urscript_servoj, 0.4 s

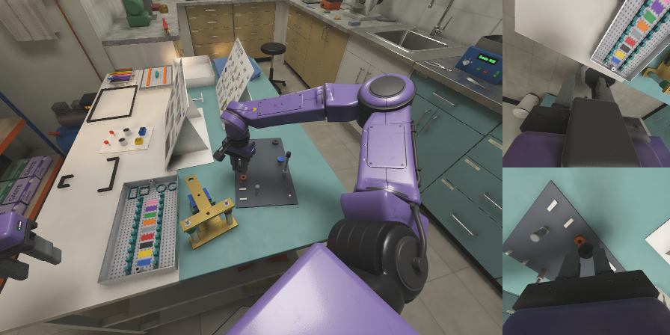R joints 127 59 42 106 79 84 -102, 489 -317 73, 1 0 -100, 91 42 1, 26. L joints 141 43 49 111 -30 -93 70, 454 186 201, 0 0 -100, -16 -99 0, 42. Torso joints 737. Base. Head -40 49. Camera 110 -51 600, 51 -42 -75, -64 -77 0
servoj([2.2132, 1.0336, 0.7348, 1.8530, 1.3830, 1.4629, -1.7737]) # right
rq_move(183) # right
servoj([2.4582, 0.7545, 0.8586, 1.9408, -0.5196, -1.6220, 1.2215]) # left
rq_move(142) # left
set_torso([0.737])
set_base([0.000, 0.000, 0.0000])
set_head([-0.6976, 0.8502])

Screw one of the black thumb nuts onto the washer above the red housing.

servoj([2.4199, 1.0177, 0.7866, 2.1326, 1.4361, 1.6069, -2.2525]) # right
rq_move(205) # right
servoj([2.4587, 0.7552, 0.8585, 1.9416, -0.5206, -1.6216, 1.2216]) # left
set_base([0.000, 0.000, 0.0002])
set_head([-0.6965, 0.8501])
